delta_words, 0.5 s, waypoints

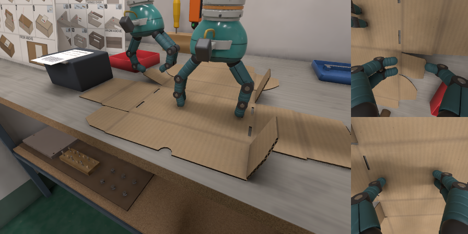R 68 169 294, -1 100 0, -91 -1 41, 102, tips 0 -60 145, 12 56 147, -12 62 147. L -54 153 438, 15 99 -6, -90 16 40, 51, tips 0 39 133, 12 -30 130, -12 -30 130. Base. Head 2 35. Camera 187, 0 57 82, 100 0 0

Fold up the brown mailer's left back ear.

R right 1 down 13 near 1 tipaway 0 close 1t500504502i500509500m500497500 L right 66 up 8 near 25 tipnear 6 tipright 14 close 16t500483494m500500500 B500500499
